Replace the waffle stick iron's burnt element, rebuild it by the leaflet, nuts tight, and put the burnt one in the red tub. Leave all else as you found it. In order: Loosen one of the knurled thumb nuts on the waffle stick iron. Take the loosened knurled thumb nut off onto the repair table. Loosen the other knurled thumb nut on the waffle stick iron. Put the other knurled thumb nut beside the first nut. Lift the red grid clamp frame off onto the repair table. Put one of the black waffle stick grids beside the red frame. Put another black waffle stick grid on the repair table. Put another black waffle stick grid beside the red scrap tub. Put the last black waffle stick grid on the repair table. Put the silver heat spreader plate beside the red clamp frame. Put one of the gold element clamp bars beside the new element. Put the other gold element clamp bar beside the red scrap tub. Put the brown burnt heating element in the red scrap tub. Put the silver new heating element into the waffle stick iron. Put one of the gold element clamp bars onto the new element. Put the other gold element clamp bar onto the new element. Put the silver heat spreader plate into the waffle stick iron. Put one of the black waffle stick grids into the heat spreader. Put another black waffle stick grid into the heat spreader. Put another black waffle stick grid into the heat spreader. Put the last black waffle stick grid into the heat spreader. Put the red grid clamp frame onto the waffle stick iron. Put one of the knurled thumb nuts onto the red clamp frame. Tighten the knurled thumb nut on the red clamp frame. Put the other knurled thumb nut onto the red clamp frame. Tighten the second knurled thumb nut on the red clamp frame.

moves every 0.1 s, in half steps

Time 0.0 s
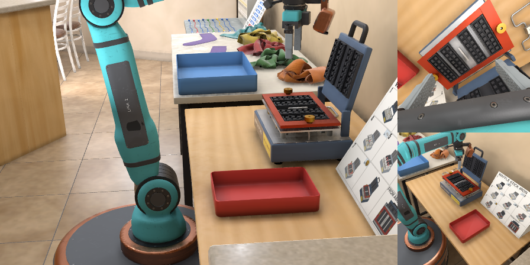C520 R567584647500600500536500593110

R498498501
E502505
E507515
E511522
E509519
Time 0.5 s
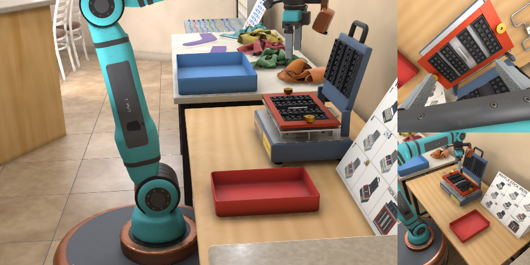C520 R567584647500600500536500593110

hold
hold
hold
hold
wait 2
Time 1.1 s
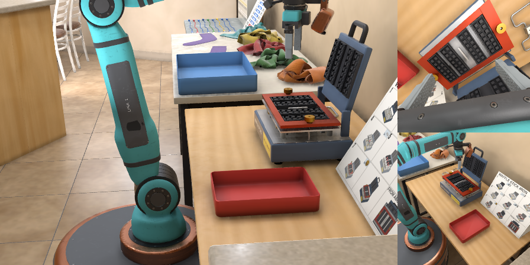C520 R567584647500600500536500593110

R497492510500516500460
R500492522500536500460
R500506543500562500460
R502528561500584500469
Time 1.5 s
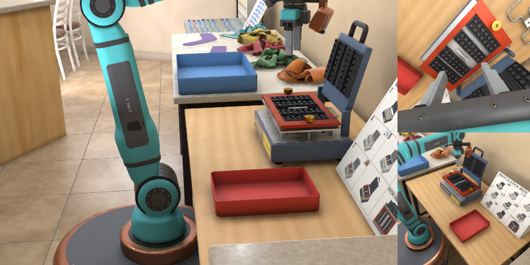C520 R567584650500600500551500586055

R503550572500600500500
R503562576500608500500
R503566575501610499500
R503568573501610498500
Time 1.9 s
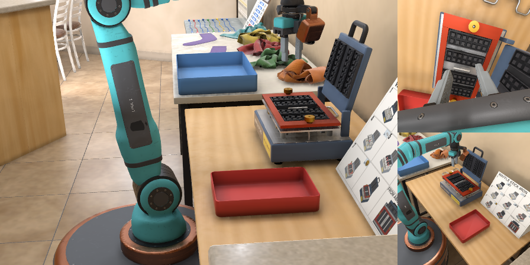C520 R568593662500600500590500544042

R502570570501610498500
R502572568500610500500
R501574563500610500500
R501572558502604500500
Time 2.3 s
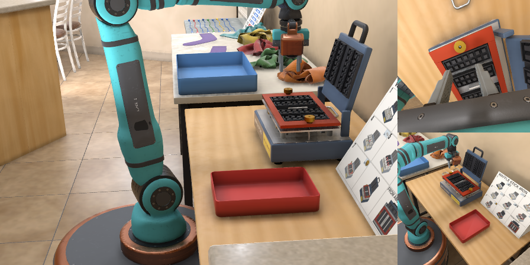C520 R569606673500600499598500482042

R500562543502586500500
R499546528502562499500
R500526513500536500500
hold
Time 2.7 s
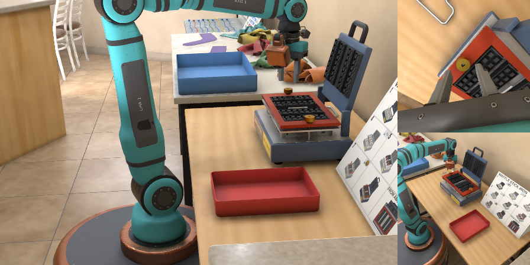C520 R569615679500600500583500444042

hold
hold
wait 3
R496496498
hold
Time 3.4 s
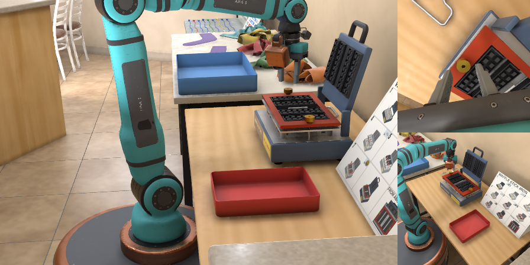C520 R569615679500600499582500442042

hold
hold
R497498500
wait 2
R497512500
R497526500
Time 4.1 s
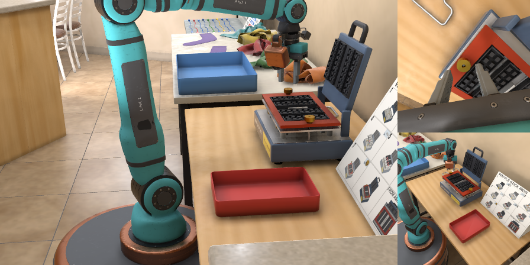C520 R569616679500600500582500442042

R497538500
R497538500
R497532500
R497526500
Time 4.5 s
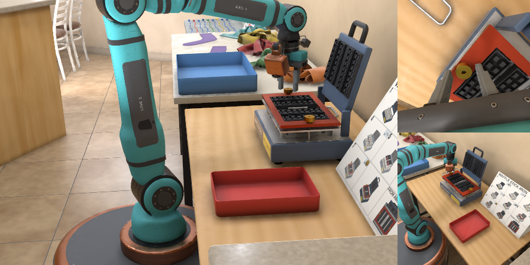C520 R569622679500600499582500442042

R497516500
hold
hold
R499498498502500499460
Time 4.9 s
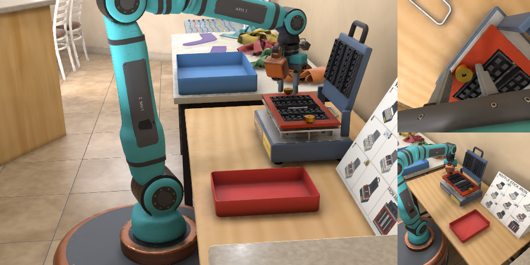C520 R569624679500600500582500442042

R499498498502500499460
R497498500500500500462
hold
R497498500500500500500
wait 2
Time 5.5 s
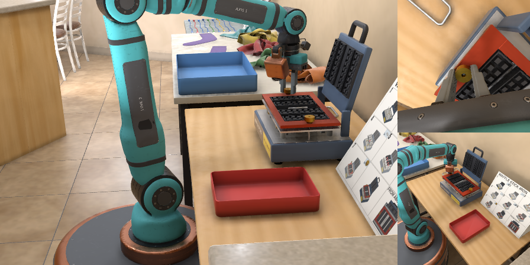C520 R569624679500600500582500442026

R497498500500456500500
R497498500500412500500
R497498499500376500500
R497498499500364500500
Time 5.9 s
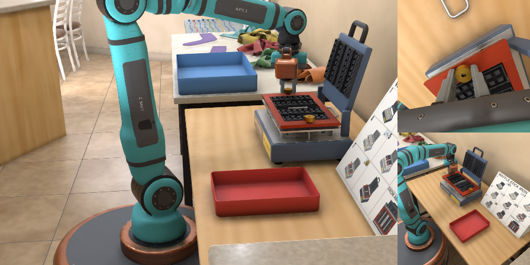C520 R569624679500600500599500486026

R498498499500362500500
R496498498500360500500
R496498499500360500500
R496498499500360500500
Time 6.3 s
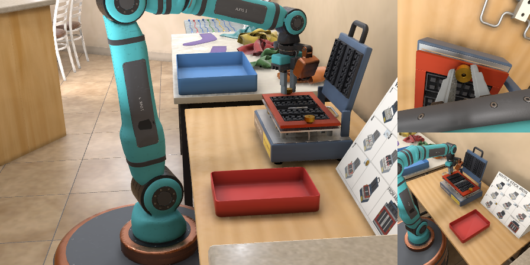C520 R569624679500600500579500561026

R496498500500362500500
R496498499500362500500
R497498500500362500500
R497498499500362500500
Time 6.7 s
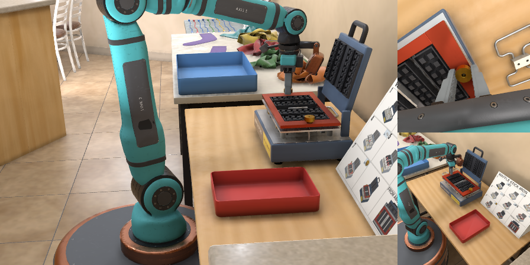C520 R569624679500600500512500599026

R496498499500360500500
R496498498500360500500
R496498499500360500500
R496498499500362500500
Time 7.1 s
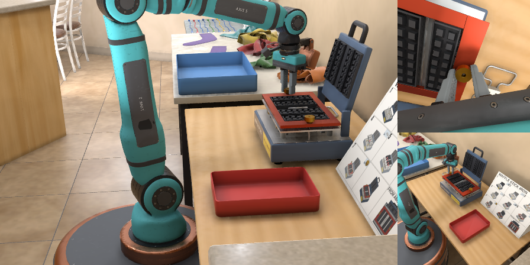C520 R569624679500600500437500577026

R497498498498362499500
R496498499499362499500
R496498498499362498500
R497498499500360500500
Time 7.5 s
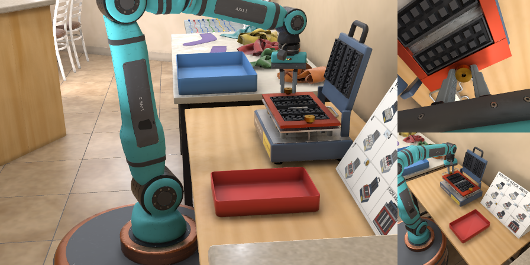C520 R569624679500600500400500509026

R498498498500360500500
R496498498500360500500
R496498499500362500500
R496498498500362500500
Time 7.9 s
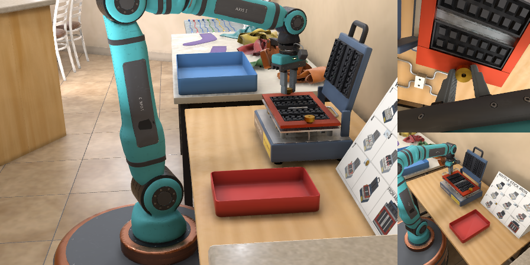C520 R569624679500600500418500443026

R497498498500362500500
R496498499500368500500
R497498499500406500500
R497498499500448500500
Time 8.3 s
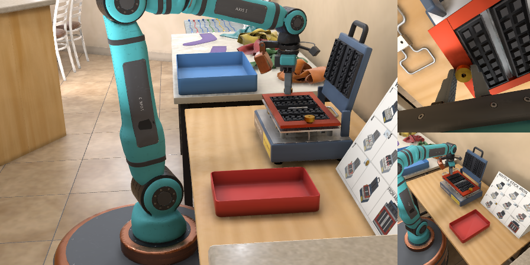C520 R569624679500600500481500402026

hold
hold
hold
hold
R498498498500500500510
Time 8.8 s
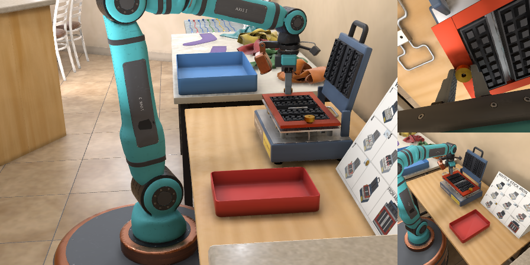C520 R569624679500600500485500401026

R498498498500500500507
hold
hold
R498498500500524500500
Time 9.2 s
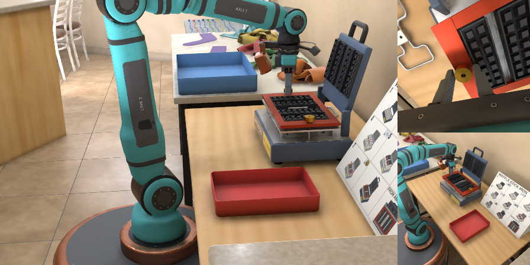C520 R569624679500600500485500401033

R498498500500566500500
R498498500500606500500
R498496499500630500500
R497496499500636500500
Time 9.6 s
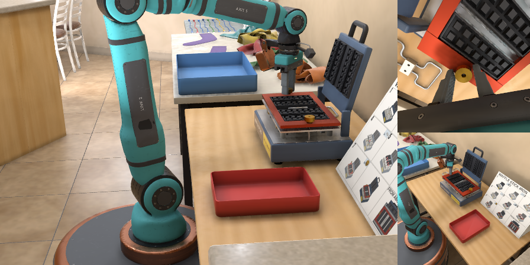C520 R569624679500600500434500425033

R497496500500638500500
R497498500501638499500
R498498499501640498500
R498498499501640498500
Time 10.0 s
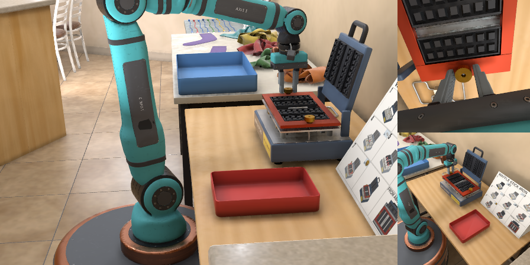C520 R569624679500600500400500495033

R498498498500640500500
R498498498500638500500
R498498499500638500500
R497498499500638500500
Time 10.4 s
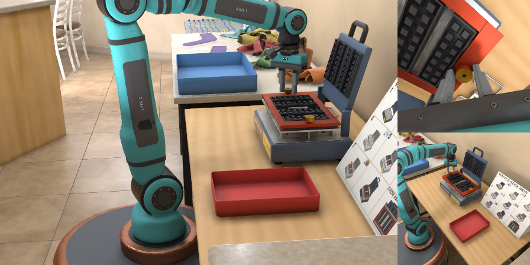C520 R569624679500600500427500568033

R497498500500638500500
R497498500500638500500
R497496501498638499500
R498496499498640499500
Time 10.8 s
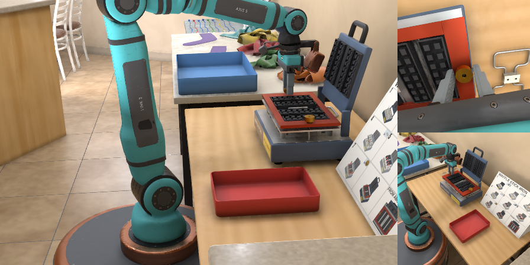C520 R569624679500600500497500600033

R498496500500640498500
R498498500500640498500
R498498499500638500500
R497498499500638500500
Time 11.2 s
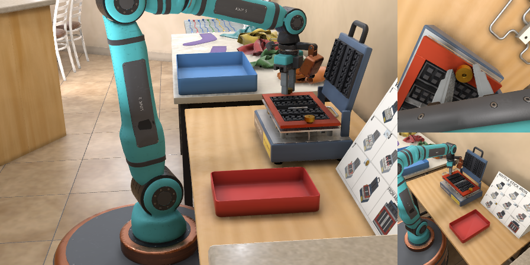C520 R569624679500600500570500572033

R497498500500638500500
R497498500500638500500
R498498499500638500500
R498498499500640500500
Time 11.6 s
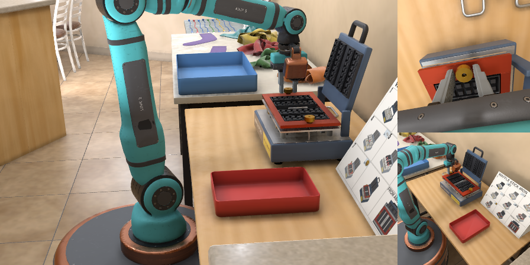C520 R569624679500600500600500500033

R498498500500640500500
R498498500500616500500
R497498499500572500500
hold
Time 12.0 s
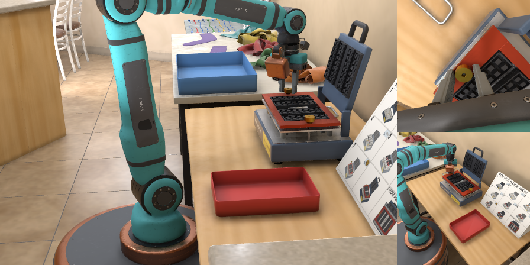C520 R569624679500600500582500443033

hold
hold
hold
R498498501500500500466
hold
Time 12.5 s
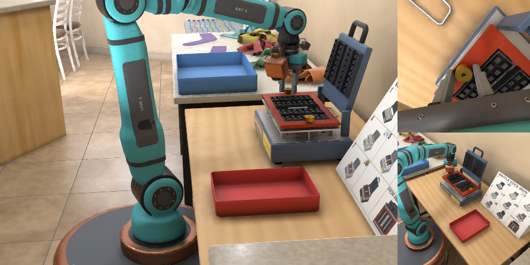C520 R569624679500600500582500442027

hold
hold
R497498500500492500500
R497498500500456500500
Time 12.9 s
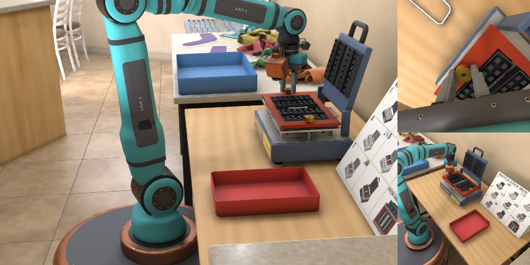C520 R569624679500600500583500444027

R497498500500412500500
R497498499500380500500
R498498501500366500500
R498498500500362500500
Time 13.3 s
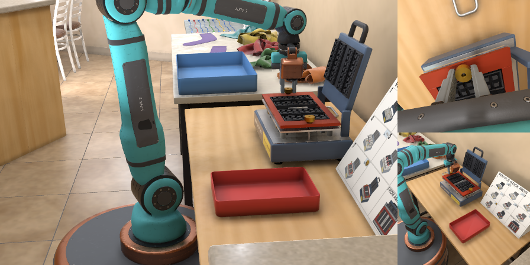C520 R569624679500600500600500505027

R498498500500360500500
R496498499500360500500
R496498500500360500500
R496498500500360500500
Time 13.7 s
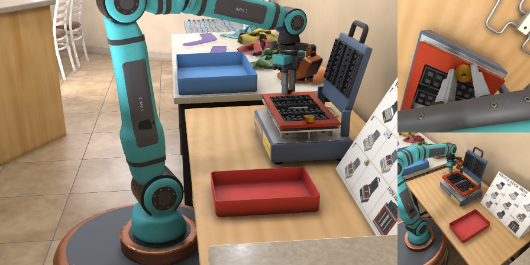C520 R569624679500600500566500575027

R497498500500360500500
R496498501500360500500
R496498500500360500500
R496498499500360500500
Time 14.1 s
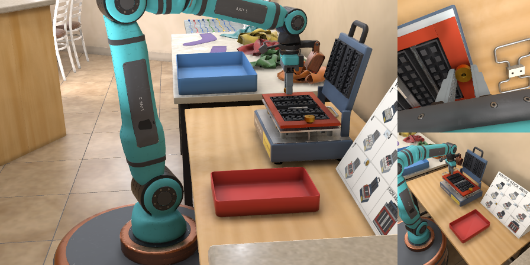C520 R569624679500600500492500600027

R496498498498360500500
R496498499498362500500
R496498499498362499500
R497498498500360500500
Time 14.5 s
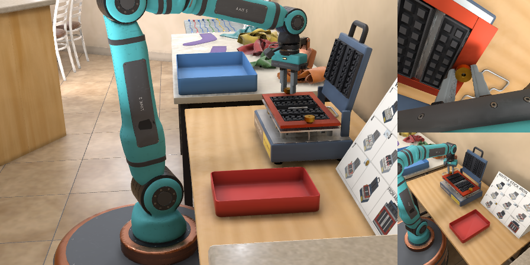C520 R569624679500600500423500564027

R496498499500360500500
R496498498500360500500
R497498497500360500500
R498498498500360500500
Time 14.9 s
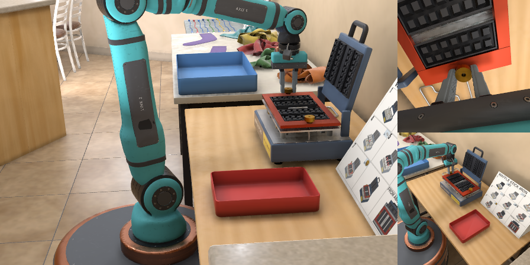C520 R569624679500600500401500489027

R498498498500360500500
R498498498500360500500
R499498497500362500500
R498498499500362500500
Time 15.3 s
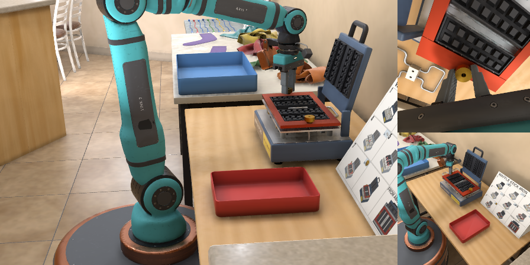C520 R569624679500600500438500421027

R499498499500368500500
R499498498500404500500
hold
hold
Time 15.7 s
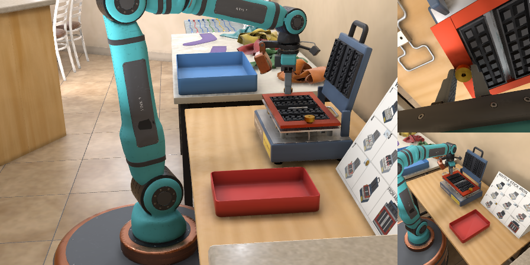C520 R568624679500600500485500401027

hold
hold
hold
R500498498500500500510
R500498498500500500507
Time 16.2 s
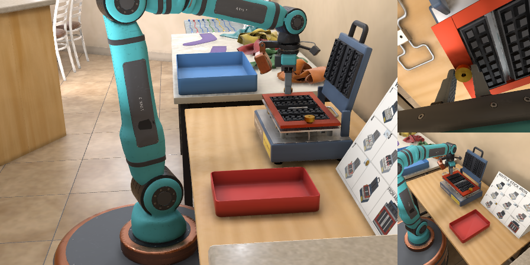C520 R569624679500600500485500401036

hold
hold
R498496500500524498500
R498496500500566498500
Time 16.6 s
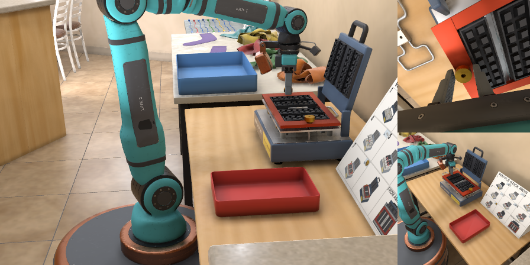C520 R569624679500600500483500401034

R498498500500606500500
R498498499500630500500
R497498499502636499500
R497498500502638499500
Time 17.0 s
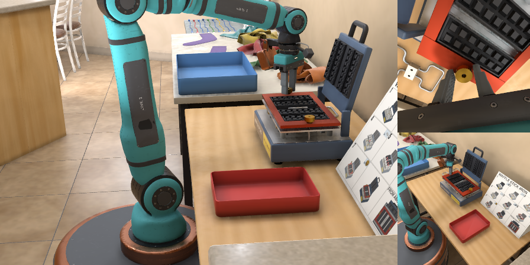C520 R569624679500600500427500432034

R497498500501638499500
R498498499500640500500
R498498499500640500500
R496496499500640500500
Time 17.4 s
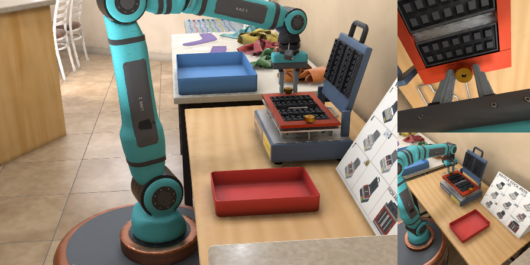C520 R569624679500600500400500505034

R496496500500638500500
R498496499500638500500
R497498499499638498500
R499498498500638497500
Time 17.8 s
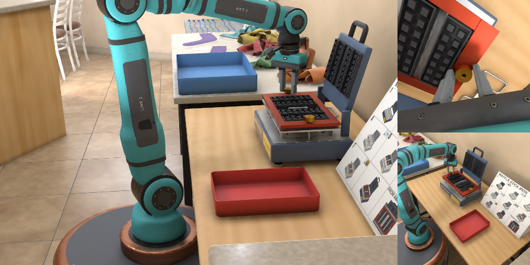C520 R569623679499600500434500575034

R497498500501638499500
R498498499501640498500
R498498499500640500500
R498498500500640500500
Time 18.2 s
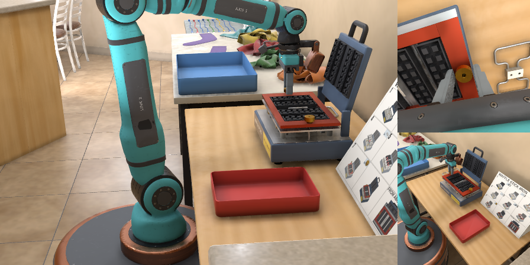C520 R569624679500600500508500600034

R498498500500638500500
R498498501500638500500
R497498499500638500500
R497498500500638500500
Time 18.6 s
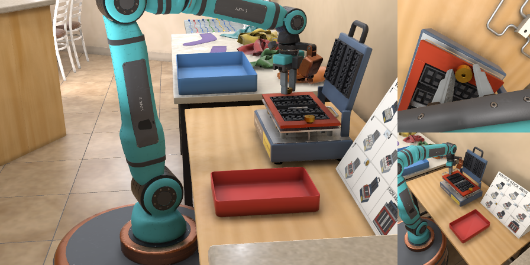C520 R569624679500600500577500564034

R497498500500638500500
R498498499500638500500
R498498499500640500500
R498498498500640502500
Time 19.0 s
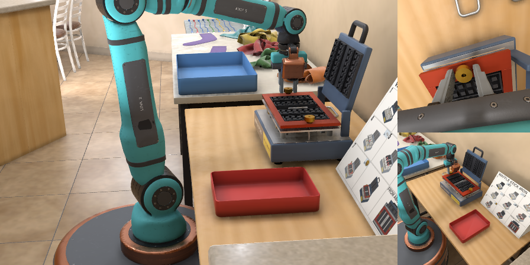C520 R569624679501600500600499490034

R498496500500616502500
R497496499500572500500
R497496499500532500500
R497498499
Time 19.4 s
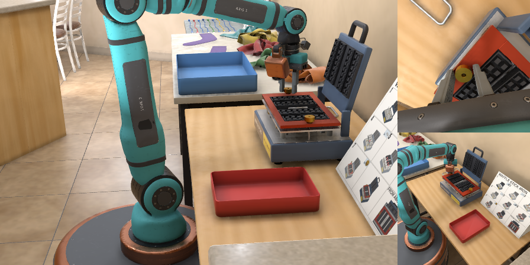C520 R569623679500600500582500442034

hold
hold
R497498500500500500466
hold
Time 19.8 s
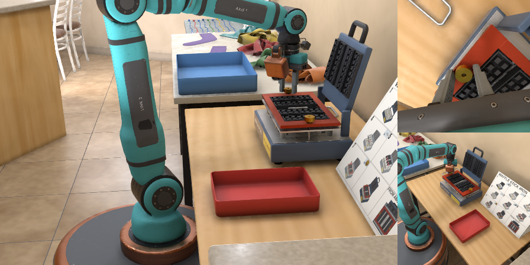C520 R569624679500600500581500442030

hold
hold
R497498500500492500500
R497498500500454500500
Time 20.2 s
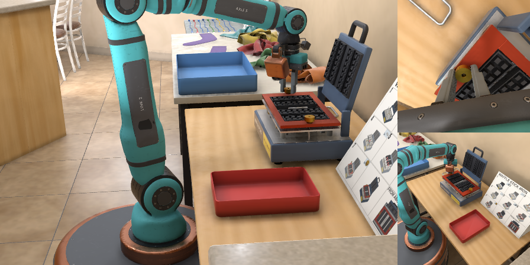C520 R569624679500600500583500444027

R497498500500412500500
R497498499500380500500
R497498499500366500500
R498498500500362500500
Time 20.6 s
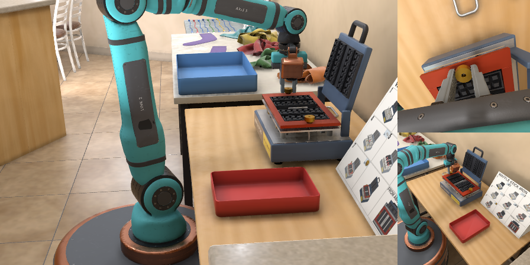C520 R569624679500600500600500506027

R498498500500362500500
R498498500500362500500
R498498499500362500500
R497498501500360500500
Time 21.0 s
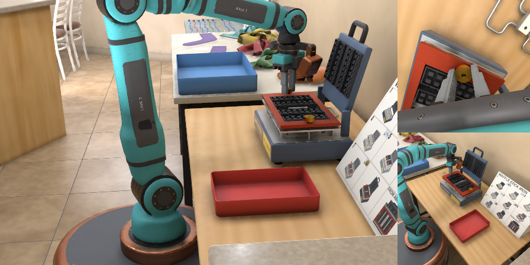C520 R569623679500600500566500575027

R497498500500360500500
R497498500500360500500
R497498499500362500500
R498498498500362500500
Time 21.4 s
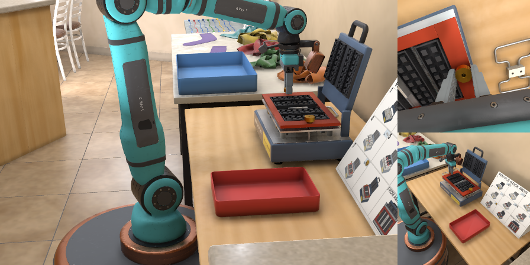C520 R569623679500600500492500600027

R498498500500362500500
R498498500500360500500
R498498499500360500500
R498498499500360500500
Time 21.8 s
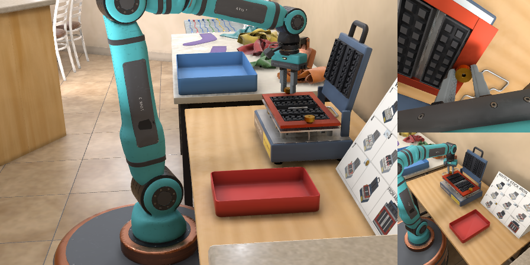C520 R569623679500600500423500563027

R497498500500362500500
R497498499500362500500
R497498499500362500500
R498498498500362500500
